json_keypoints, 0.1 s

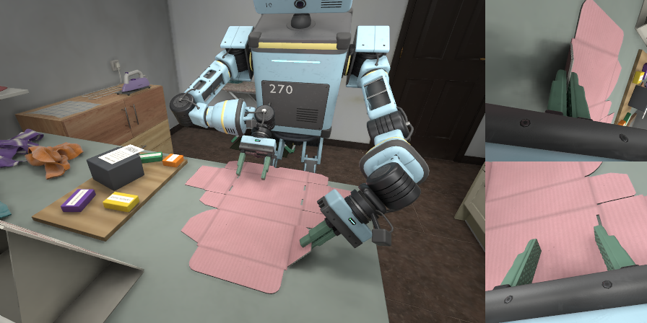R 485 -65 892, 80 0 -60, 0 -100 0, 70. L 710 128 885, 30 -67 -68, -1 -71 70, 3. Base. Camera 1114 113 1305, -83 -27 -49, -31 95 -1
{"right": {"points": [389.1, -64.9, 963.5, 485.4, -20.4, 891.7, 485.2, -110.3, 892.0]}, "left": {"points": [674.4, 208.8, 966.0, 709.9, 120.0, 892.7, 710.2, 136.0, 876.8]}, "base": [0.0, 0.0, 0.000]}

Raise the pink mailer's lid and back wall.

{"right": {"points": [364.7, -65.2, 942.7, 464.8, -21.9, 875.5, 463.8, -111.8, 876.2]}, "left": {"points": [673.6, 208.3, 965.9, 709.3, 118.9, 893.2, 709.8, 137.0, 875.5]}, "base": [-0.1, 0.1, 0.000]}
